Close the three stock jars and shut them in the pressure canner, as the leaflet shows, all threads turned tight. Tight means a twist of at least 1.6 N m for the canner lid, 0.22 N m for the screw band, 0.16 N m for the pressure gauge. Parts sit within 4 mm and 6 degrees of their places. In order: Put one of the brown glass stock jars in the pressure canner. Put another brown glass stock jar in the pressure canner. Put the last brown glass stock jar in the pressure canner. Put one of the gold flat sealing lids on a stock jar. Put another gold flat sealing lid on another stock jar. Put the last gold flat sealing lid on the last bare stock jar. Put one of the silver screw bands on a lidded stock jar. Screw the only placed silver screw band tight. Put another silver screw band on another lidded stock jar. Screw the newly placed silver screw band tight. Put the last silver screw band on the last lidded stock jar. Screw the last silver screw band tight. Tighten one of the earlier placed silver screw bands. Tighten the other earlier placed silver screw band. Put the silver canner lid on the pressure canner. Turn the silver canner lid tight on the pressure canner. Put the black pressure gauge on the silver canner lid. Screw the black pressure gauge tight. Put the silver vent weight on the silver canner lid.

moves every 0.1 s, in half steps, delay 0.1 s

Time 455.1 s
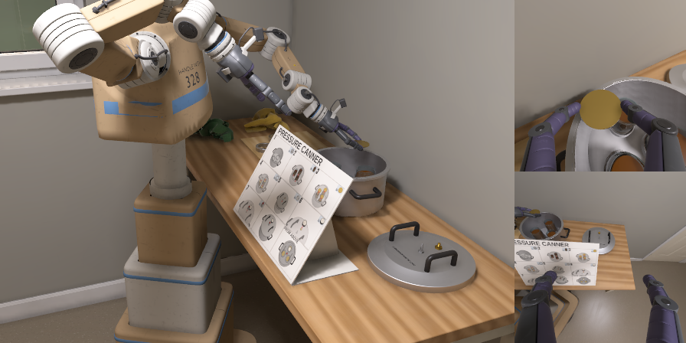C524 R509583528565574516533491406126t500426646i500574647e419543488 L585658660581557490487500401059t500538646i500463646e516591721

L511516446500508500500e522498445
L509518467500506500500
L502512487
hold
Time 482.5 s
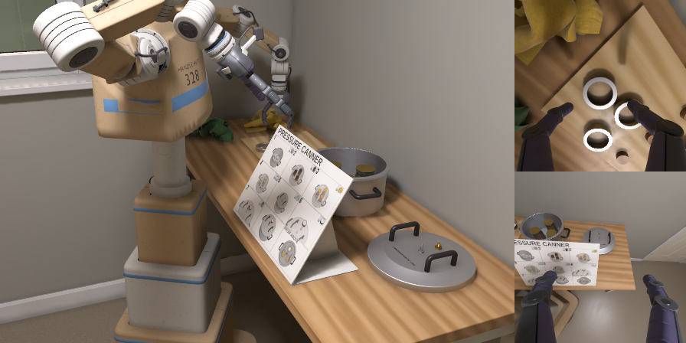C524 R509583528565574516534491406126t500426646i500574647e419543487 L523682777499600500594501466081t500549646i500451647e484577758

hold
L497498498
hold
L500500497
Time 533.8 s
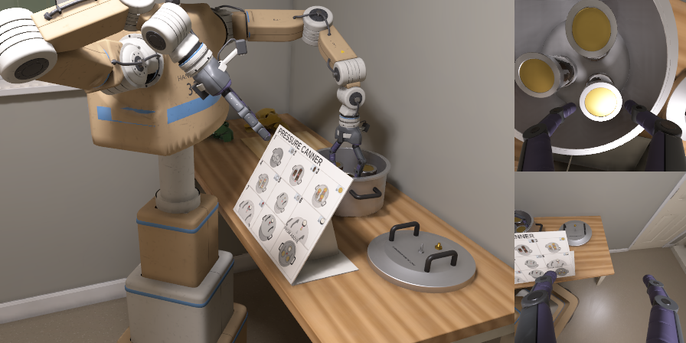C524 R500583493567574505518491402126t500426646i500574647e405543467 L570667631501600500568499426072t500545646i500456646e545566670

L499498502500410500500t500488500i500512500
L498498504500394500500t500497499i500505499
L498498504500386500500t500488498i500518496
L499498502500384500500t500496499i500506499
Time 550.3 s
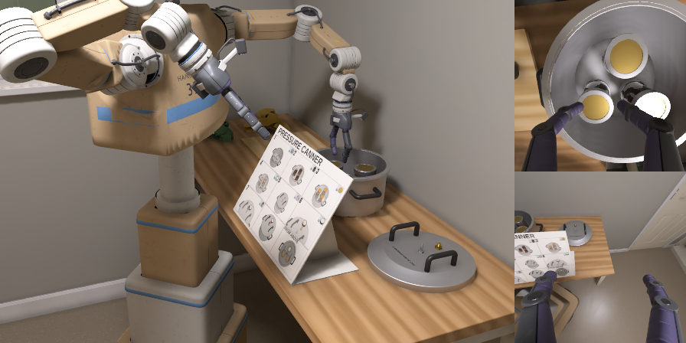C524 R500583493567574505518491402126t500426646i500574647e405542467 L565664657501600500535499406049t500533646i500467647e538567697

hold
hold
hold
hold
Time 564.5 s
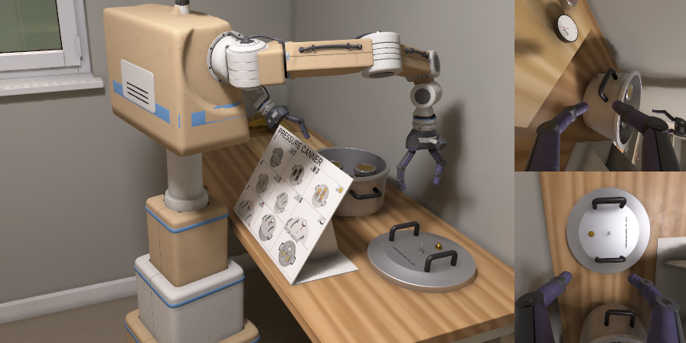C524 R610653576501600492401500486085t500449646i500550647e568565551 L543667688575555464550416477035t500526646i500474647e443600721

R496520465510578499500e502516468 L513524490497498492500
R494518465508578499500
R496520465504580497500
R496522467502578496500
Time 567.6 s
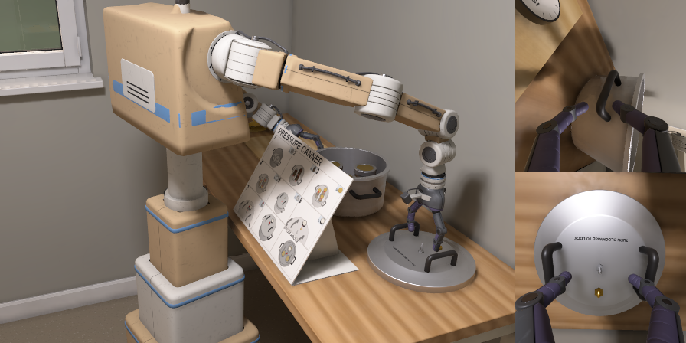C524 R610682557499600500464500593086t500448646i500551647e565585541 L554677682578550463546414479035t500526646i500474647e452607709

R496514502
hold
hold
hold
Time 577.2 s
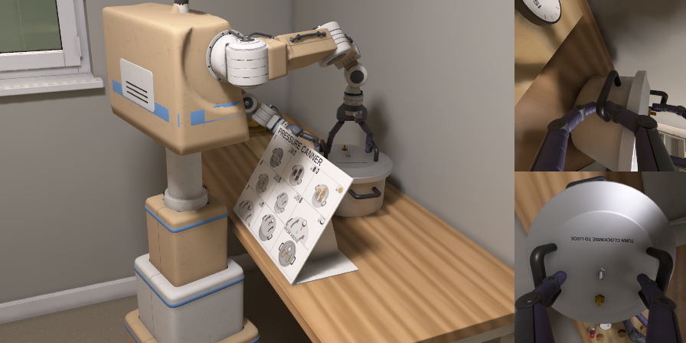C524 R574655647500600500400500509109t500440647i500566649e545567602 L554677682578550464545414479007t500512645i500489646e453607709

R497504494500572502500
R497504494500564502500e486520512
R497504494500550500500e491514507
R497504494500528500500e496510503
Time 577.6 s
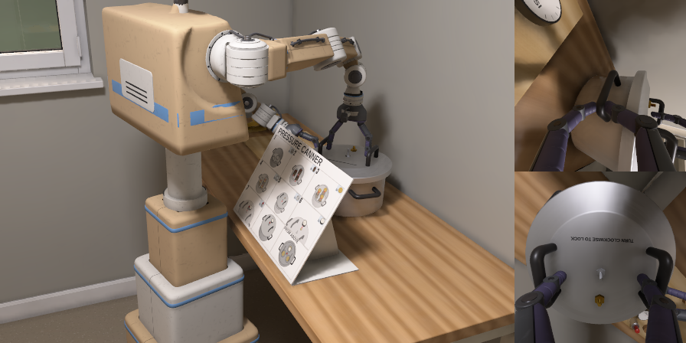C524 R573655647500600500418500557109t500440647i500565649e544570603 L554677682578550464545414479007t500512645i500489646e453607709

hold
hold
hold
R497496496t500504499i500494497
R497492496500498500500
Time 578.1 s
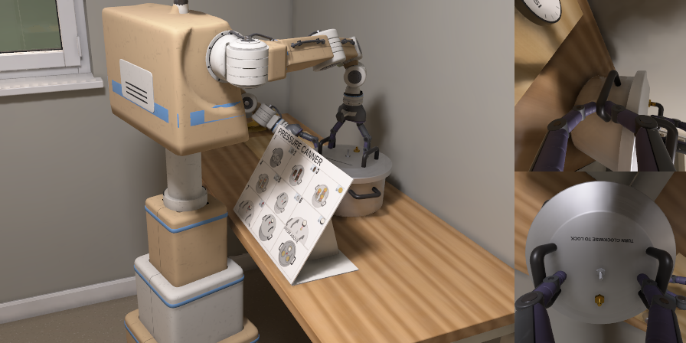C524 R573655647500600500422500563109t500440647i500565649e544570603 L554677682578550463545414479007t500512645i500489646e453607709

R495490495500482500500i500495497
R491494495500464500500t500501500
R491504493500450500500i500496500
R491504493500440500500t500501500
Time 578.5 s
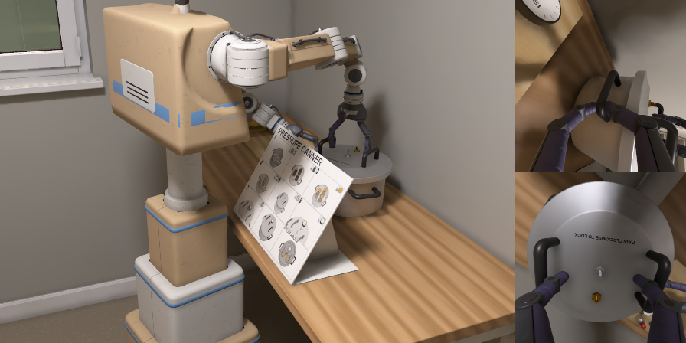C524 R573654647500600500412500548097t500444646i500557647e545568602 L554677682578550463545414479007t500512645i500489646e452607710

R495500493500434500500t500503501i500491501e502488498
R497496494500436500500t500516501i500474500
R497496496500444500500t500499500i500499500
R495498495500456500500t500497499i500506499
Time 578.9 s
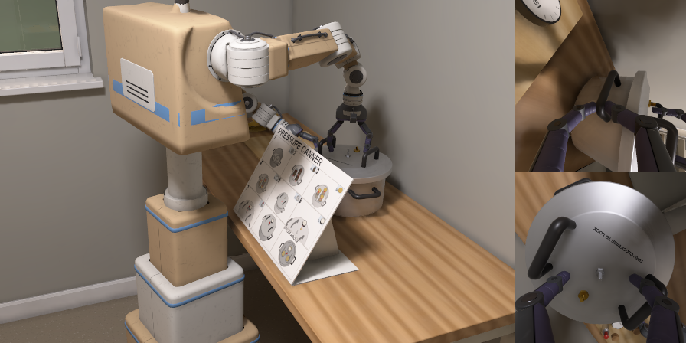C524 R573655647500600500400500502074t500452647i500543647e546565601 L554677682578550464545414479007t500512645i500489646e453607709

R495496495500476500500
hold
R497498496500500500500
R497498496500500500500
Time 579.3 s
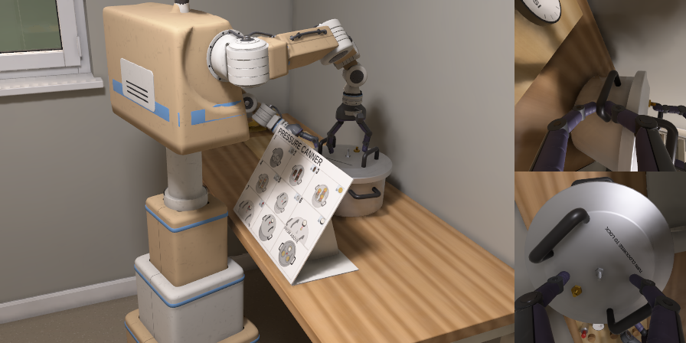C524 R573655647500600500401500487091t500445646i500553647e546565601 L554677682578550463545414479007t500512645i500489646e453607709

hold
Rt500493500i500510500
Rt500499502i500513500
Rt500492500i500520497
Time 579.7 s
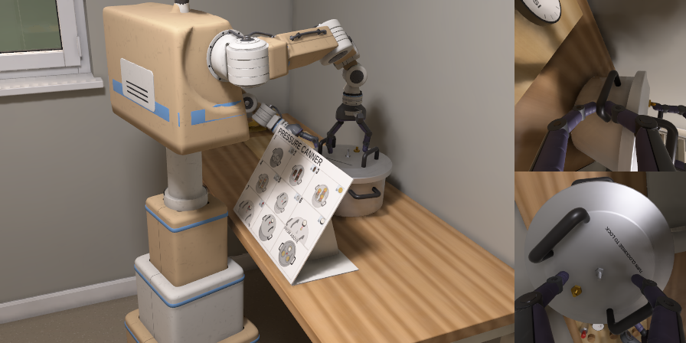C524 R573655647500600500401500487103t500441646i500561647e546565601 L554677682578550463545414479007t500512645i500489646e453607709

Rt500492500i500519496
Rt500490498i500518495
Rt500491499i500515495
Rt500492498i500512495
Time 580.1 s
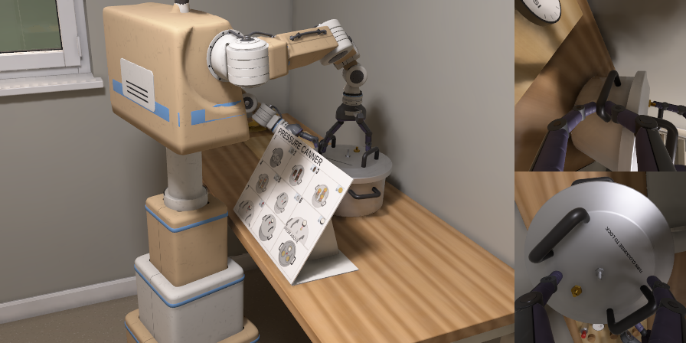C524 R573655647500600500401500487126t500432646i500583642e546565601 L554677682578550463545414479007t500512645i500489646e453607709

Rt500493498i500508496
Rt500491497
Rt500490497
Rt500489496
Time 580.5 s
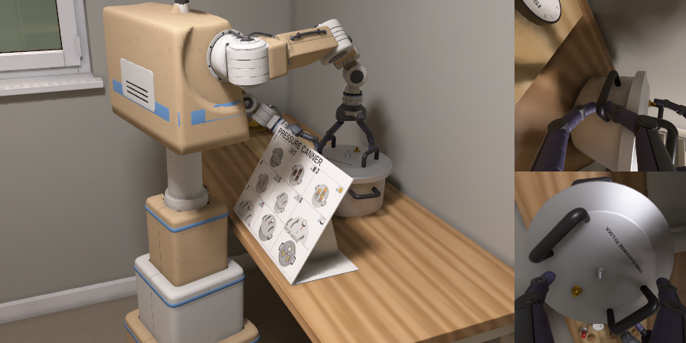C524 R573655647500600500401500487126t500421643i500590638e546565601 L554677682578550463545414479007t500512645i500489646e453607709

Rt500489495
hold
R497498494t500495497
R497504494500502500500
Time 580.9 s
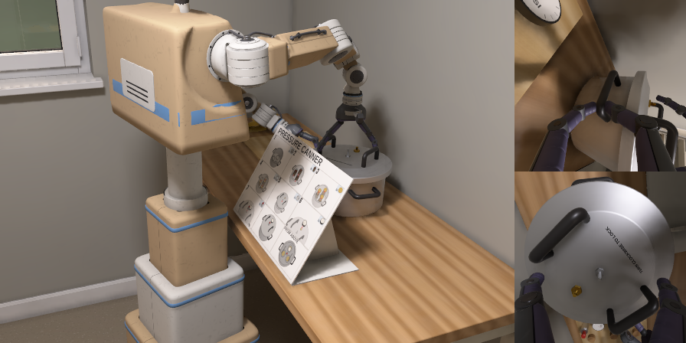C524 R573655647500600500401500487126t500410638i500590638e546565601 L554677682578550463545414479007t500512645i500489646e453607709

R497508496500506500500
R498510496500516500500
R498510496500526500500
R497506496500536500500
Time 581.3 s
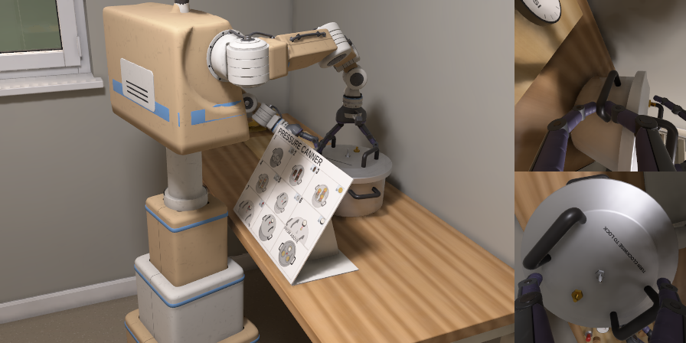C524 R573658647499600500400499498126t500409637i500590638e545568602 L554677682578550463545414479007t500512645i500489646e453607709

R497500496500542498500
R497498494500546498500
R495498493500546500500
R495498495500546500500
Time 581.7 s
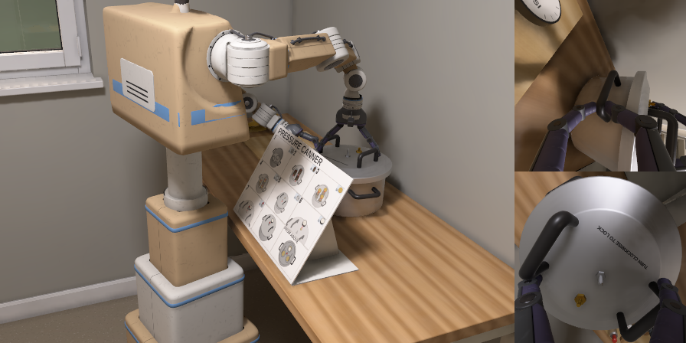C524 R573658647500600500405500531126t500409637i500591638e544570603 L554677682578550464545414479007t500512645i500489646e453607709

R495498495500546500500i500499501
R495498493500544500500
R495496493500544498500
R497496494500536498500e496506503
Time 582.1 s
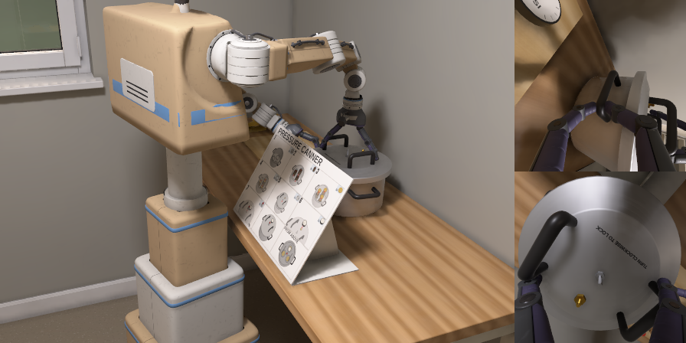C524 R573658647500600500420500559126t500409637i500591638e543572604 L554677682578550464545414479007t500512645i500489646e453607709

R497498494500528500500e496504503
R497496496500522500500
R497496496500520498500t500501501
R497496494500518498500e498504504
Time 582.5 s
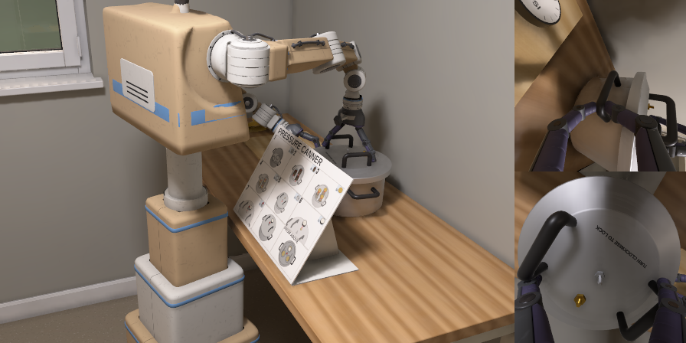C524 R573658647500600500428500570126t500409637i500590638e544572603 L555676683579550464545414479007t500513645i500489646e453607709

R499496494498516500500t500502501e491502507
R499498494498514500500
R498496496500512498500
R498496496500514498500
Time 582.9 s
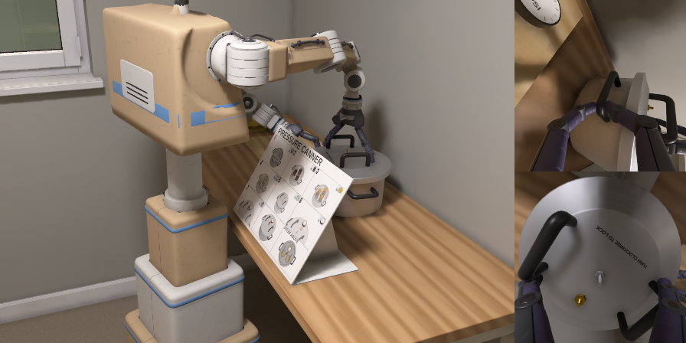C524 R573658647500600500432500573126t500410637i500591638e544571603 L555676683579550464545414479007t500513645i500489646e453607709

R499496494500514500500
R498496496500514500500
R500496496500516500500
R501496494500516498500
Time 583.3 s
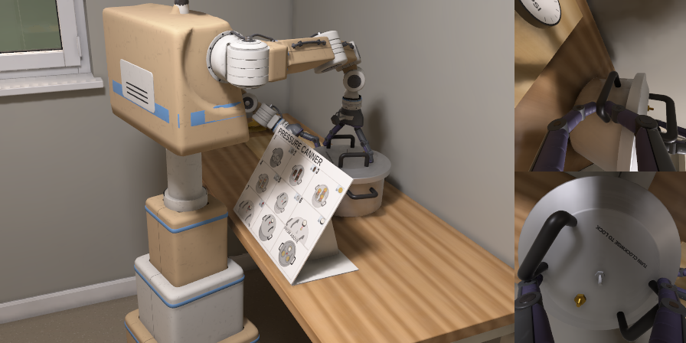C524 R572658647499600500434499575126t500410637i500591638e544571603 L555676683579550464545414478007t500513645i500489646e453607709

R501496494498516498500t500499500
R503496494498516500500
R502496496500516500500t500498499i500499500
R502496496500516498500i500498500
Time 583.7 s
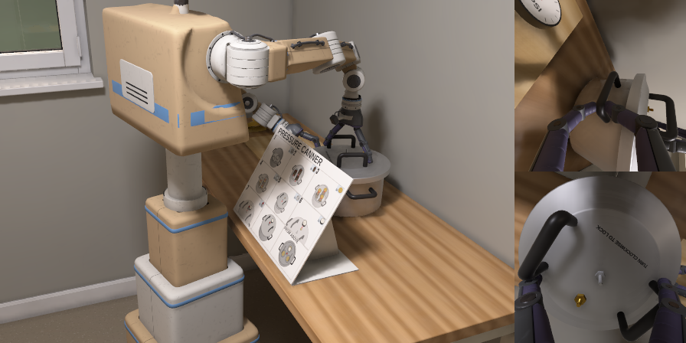C524 R572658647499600500437499578126t500409637i500591638e543572603 L555676683579550464545414478007t500513645i500489646e453607709

R505496495500516498500
R505496495500516498500t500501500
R505494495498516500500t500502501i500500501
R505494495498516500500e489498509
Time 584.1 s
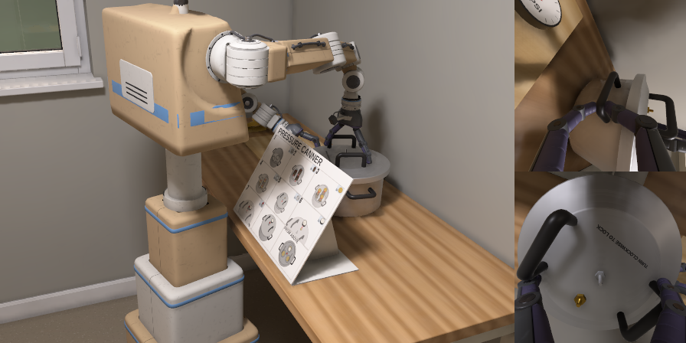C524 R572659646499600500440500580126t500409637i500591637e543572604 L555676683579550464545414478007t500512645i500489646e453607709

R504494497500518498500
R505496495500518498500
R507496495500516498500t500499500i500499502
R507496495498518500500i500498502
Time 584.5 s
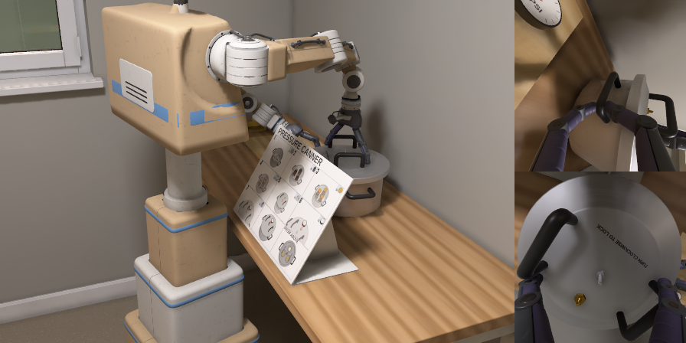C524 R572658647500600501443499582126t500410637i500591638e545571602 L554676683579550464545414478007t500513645i500489646e453607709

R507496495498518500500
R507494495498516498500i500496503
R505496493498518498500i500497501
R507496493498522498500i500505495
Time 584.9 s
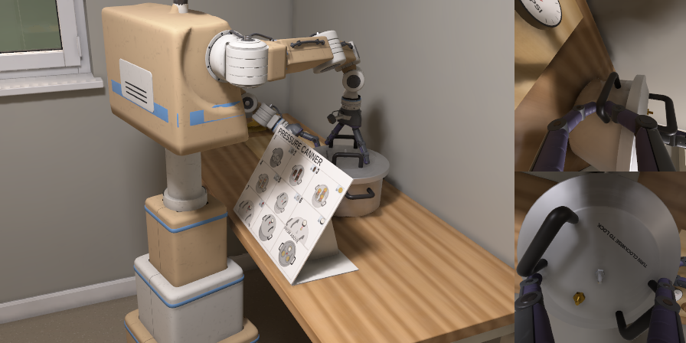C524 R571658647499600501446499584126t500409637i500591639e544571603 L554676683579550464545414478007t500513645i500489646e453607709

R500498496500498500500i500509492 L500498498500500500500
Ri500503495
Ri500501497
Ri500499500
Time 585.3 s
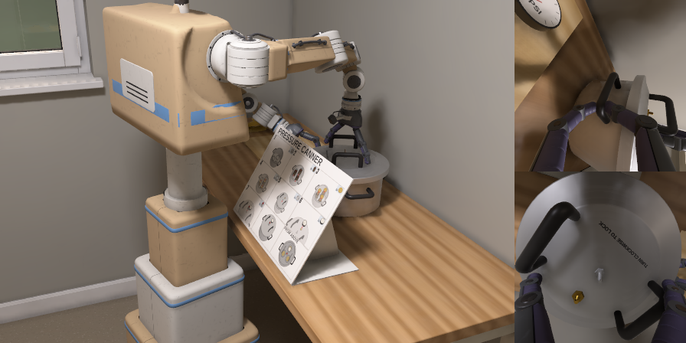C524 R572659647499600501444499583126t500409637i500593634e545571602 L555677683579550464545413478007t500512645i500489646e453607709

Ri500501499
R497494494500500500500t500517509i500480513 Lt500483492i500525486
R497494494500490500500i500474515 Lt500495498i500508497
R497490494498482498500t500514507i500471516 L497496496t500501500i500499500
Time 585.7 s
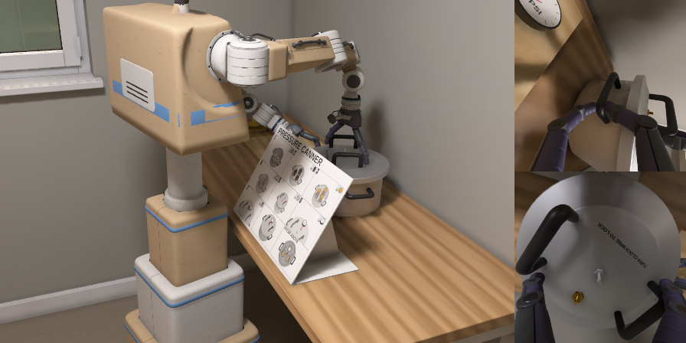C524 R572658647499600501442499581126t500421644i500582642e545571603 L555677683579550464545413478008t500513645i500488646e453607709

R495478491498486498500i500480509 Lt500503500i500497500
R493462491i500498501 L494494497t500505500i500494500
R493440489i500506497 L483486504t500519500i500481500
R492428487500498500500i500508496e512448485 L470476513t500524500i500475500
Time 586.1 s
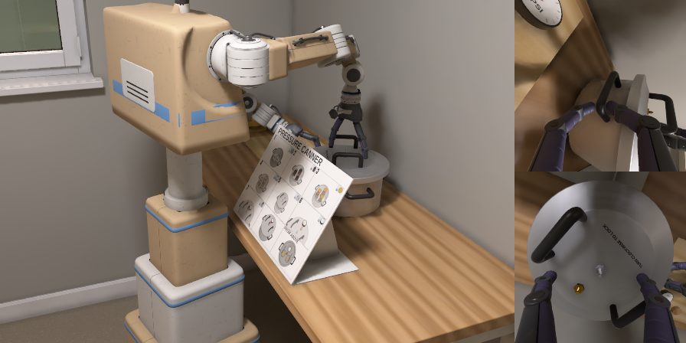C524 R572650647500600500437500578126t500426646i500568649e547565601 L553676684579550464545414478022t500521646i500482646e451607711

R496422485500490502500e508442487 L460464517t500518500i500480500
R504424480500478502500i500503499e501444488 L453456521496498503500i500489500
R514434471500458500500e504448482 L449454524488492513500
R523442460498438500500e505448476 L444454531481484522500
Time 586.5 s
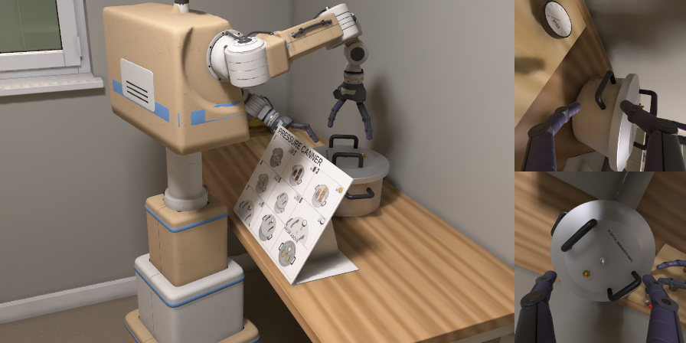C524 R573635644500600500424500565126t500426646i500574647e549551595 L543668689578552465550415483059t500538646i500462646e441600721

R530454455498430502500e505462478 L431460540474476531500
R532458455498426502500 L416464548469470537500
R529464457496426502500 L409470553469468539500
R529468457494424499500 L406474557469464541500
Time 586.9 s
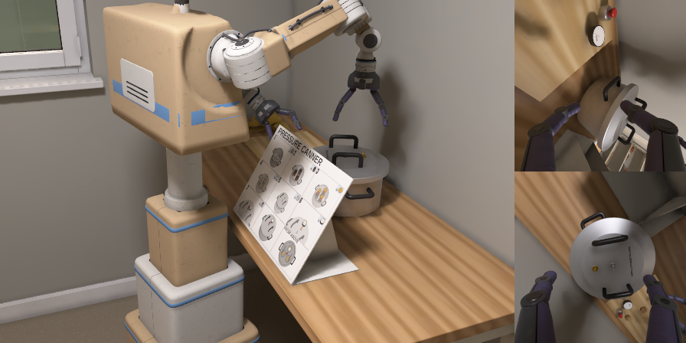C524 R580626635500600498401500515126t500425646i500574647e551542589 L526660700570564469570430513060t500538646i500462646e427590731

R527472457494426499500e498490498 L407482555471462539500
R529474457492426499500 L407484555471460539500
R531476457488426497500 L406484557473458539500
R527478459487428492500e494488501 L407488553475456537500
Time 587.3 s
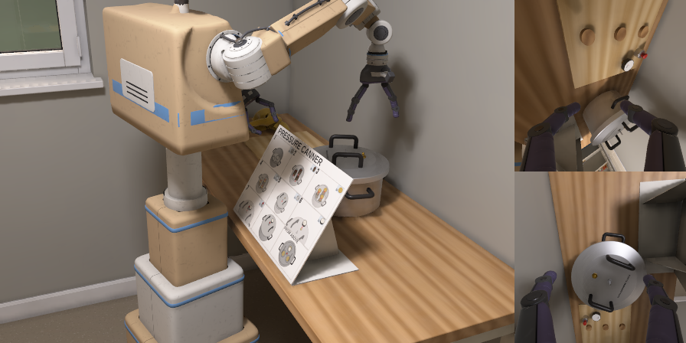C524 R587620626503600493408500461126t500425646i500574647e550538587 L506658713559577474577457547060t500538646i500462646e413582734

R527480457485426488500e501488490 L404490557477452538500
R527482457486426486500e504484480 L404490557477452538500
R525484457484430482500e508480469 L409492553480452536500
R525486457485430476500e513480455 L407494555484450534500
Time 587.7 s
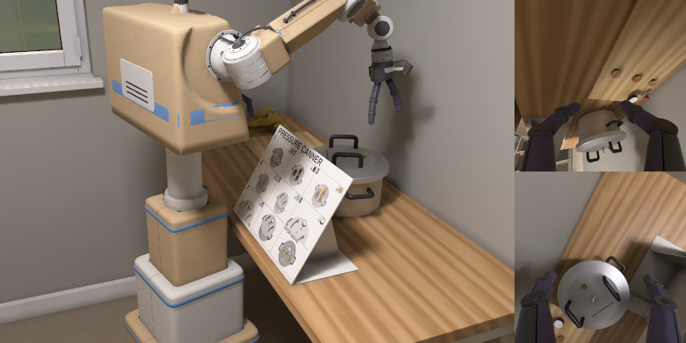C524 R594616618520597487443501418126t500425646i500574647e551533581 L485656726545587479561487578060t500538646i500462646e402576734

R525488461487432472500e515478443 L409496555486450533500
R525490461490434469500e518484432 L407496555488448533500
R523490460494438465500e524494418 L407496555490446531500
R523494460499436462500e534516401 L407498555492444531500
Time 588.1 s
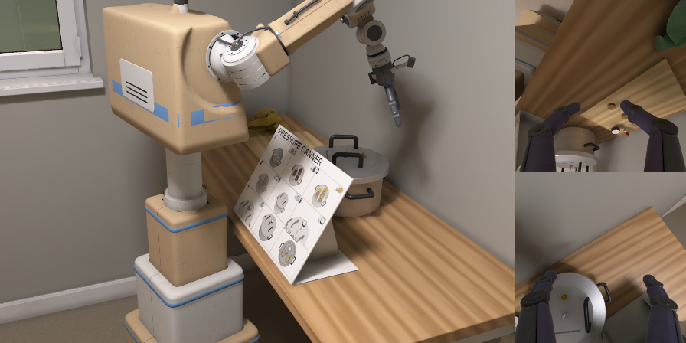C524 R600614610546589496490501400126t500425646i500574647e555529565 L464656739531594486528505596060t500538646i500462646e393573733

R523498460503438458500e540538384 L407500555494444530500
R523502462509442457500e536560371 L409502555496444530500
R518504468513448459500e527584360 L409506555499444528500
R516508472514456465500e511602360 L407508553501444526500
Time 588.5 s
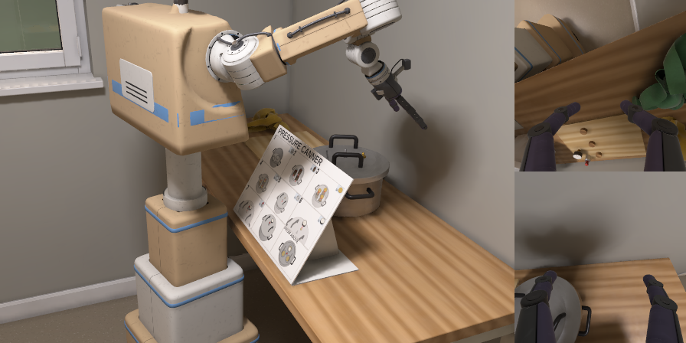C524 R605614603567570526535502406126t500425646i500574647e562541536 L444657752515599492484510598060t500538646i500462646e389571732

R513512477513470473500e492590382 L413510550505446523500
R510512481510480481500 L420516547506450521500
R505506491505490489500 L439520537504464517500
R500502496 L459520525505476511500
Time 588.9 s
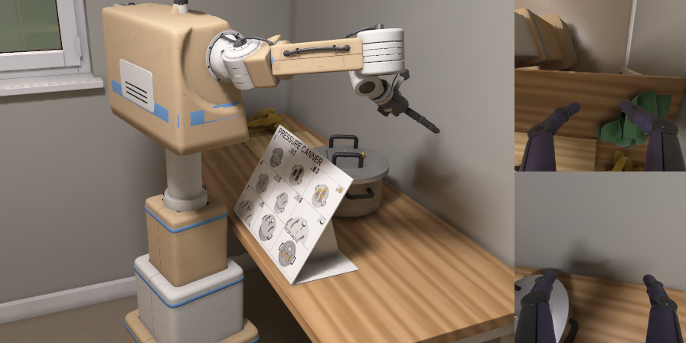C524 R608616600571557541550501413126t500425646i500574647e560555518 L426661762502600498450503586060t500538646i500462646e388571731

L482512512503488504500
hold
hold
hold
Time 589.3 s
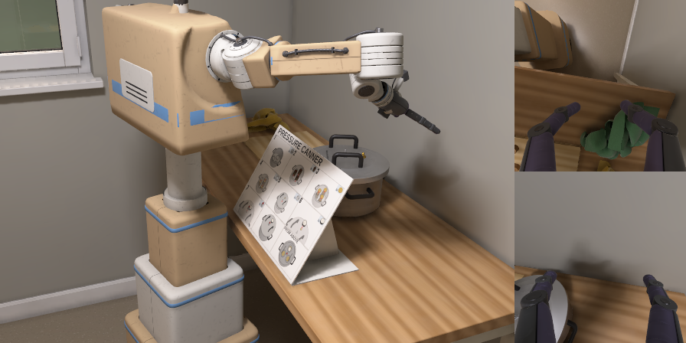C524 R608617600571557542550501413126t500425646i500574647e560556517 L424663764500600499445501584060t500538646i500462646e388572731

hold
R500498498 L500496496
R502498500 L503496494
hold
hold
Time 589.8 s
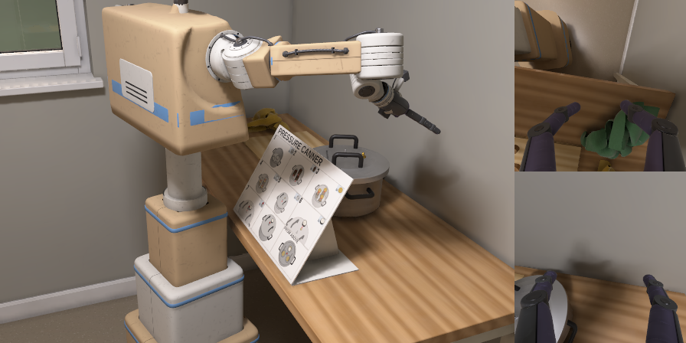C524 R608617601571557542550502413126t500425646i500574647e560556518 L425663763500600499445501584060t500538646i500462646e388572731

hold
B500500498
B500500491
B499500481
B499500471
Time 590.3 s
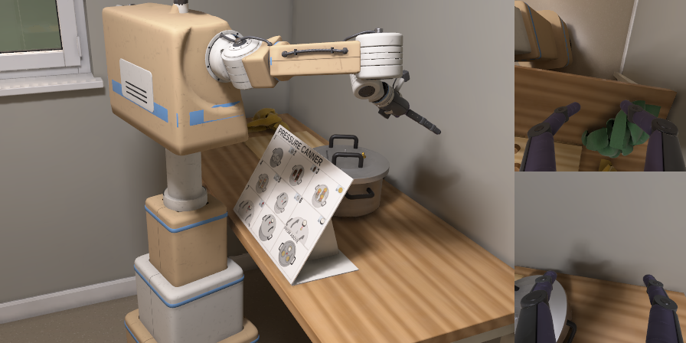C524 R608617598571557540548501412126t500425646i500574647e558556514 L428663764500600499447501585060t500538646i500462646e392572733

B499500461
B498500452
B497500444
B498500438
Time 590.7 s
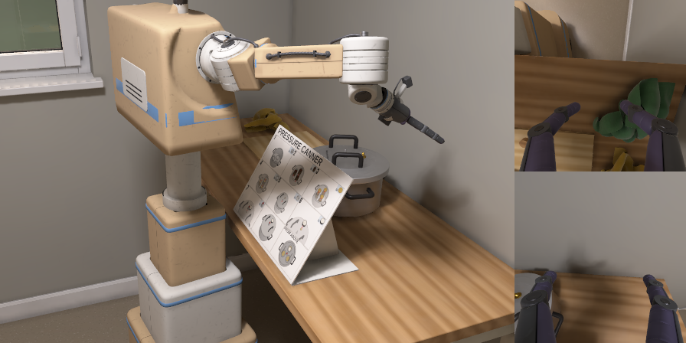C524 R605617577576557531537502407126t500425646i500574647e544556500 L448663765500600499458501591060t500538646i500462646e410572739

B498500431
B497499428
B497499424
B497500421
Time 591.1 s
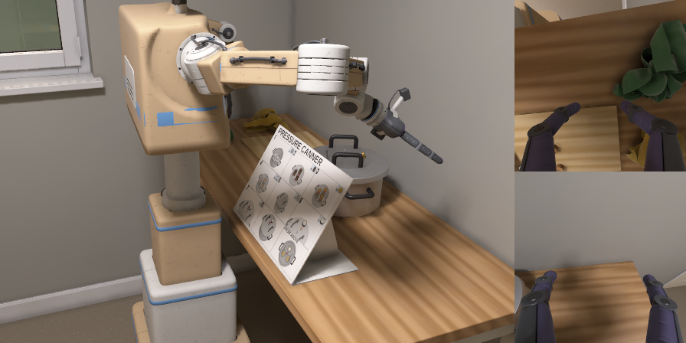C524 R596617544581557514516502401126t500425646i500574647e518556481 L481663761500600499478501598060t500538646i500462646e440572744

B497500420
B497500422
B497500423
B497500425
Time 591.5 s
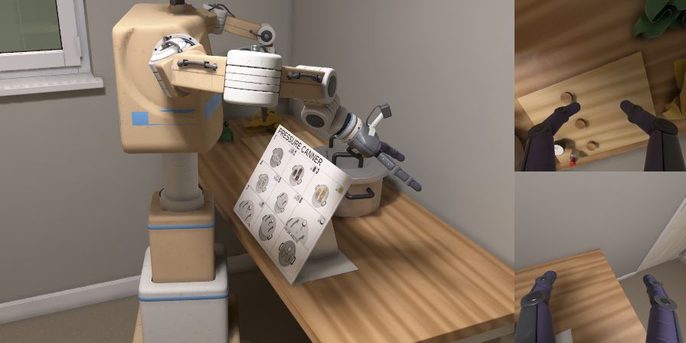C524 R576617510582557494492502400126t500425646i500574647e485556468 L517663748499600499502501600060t500538646i500462646e473572741

B497500430
B498500436
B498500443
B498500450
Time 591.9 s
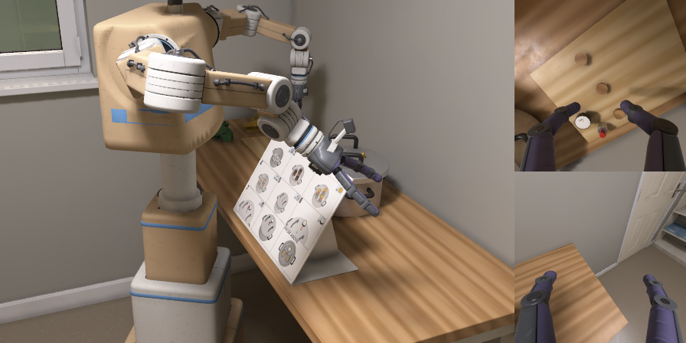C524 R553617485579557478472502404126t500425646i500574647e457556463 L545663730499600500523501597060t500538646i500462646e499572733

B498500460
B499500469
B500500479
B500500489
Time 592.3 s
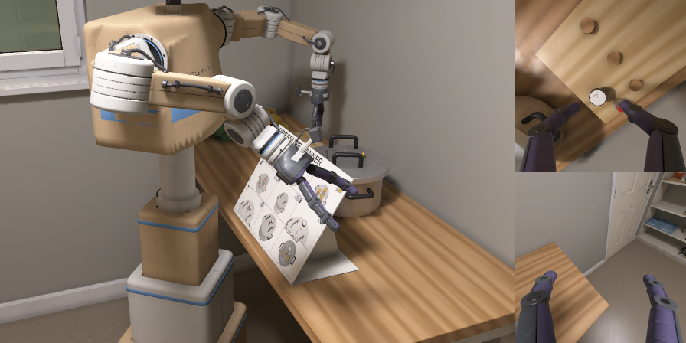C524 R539617474576557469461502408126t500425646i500574647e443556462 L558663718499600500534501594060t500538646i500462646e512572728

hold
hold
hold
hold
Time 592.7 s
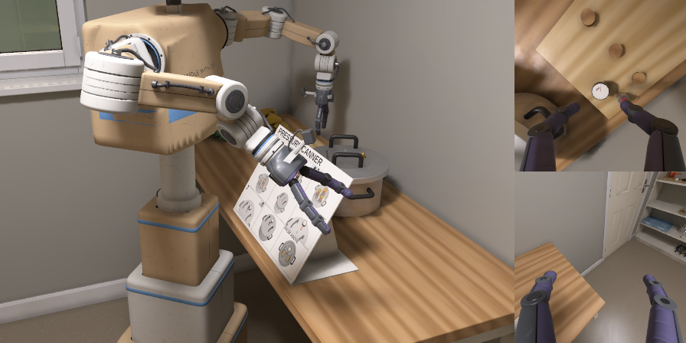C524 R537617473575557468460502408126t500425646i500574647e442556462 L560663717499600500535501594060t500538646i500462646e512572727

hold
E507500
E526499
E554498
